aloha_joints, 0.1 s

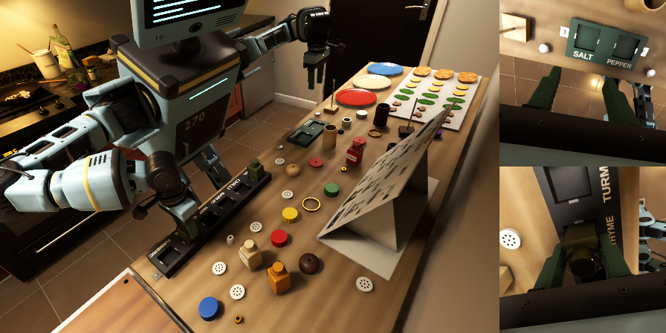R joints 131 79 -112 137 -94 82 149, 344 -332 905, 1 0 -100, -100 2 -1, 44. L joints 147 84 -101 130 -75 102 47, 344 378 1040, 1 0 -100, -2 -100 0, 55. Torso joints 411. Base. Camera 805 -542 1479, -53 56 -64, 78 62 -10
[2.570, 1.466, -1.762, 2.274, -1.307, 1.786, 0.813, 0.50, 2.285, 1.376, -1.962, 2.386, -1.645, 1.436, 2.598, 0.40, 0.411, 0.000, 0.000, 0.000]

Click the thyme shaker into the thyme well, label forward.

[2.569, 1.466, -1.762, 2.274, -1.307, 1.786, 0.812, 0.50, 2.285, 1.373, -1.962, 2.388, -1.645, 1.435, 2.603, 0.50, 0.411, 0.000, 0.000, 0.000]
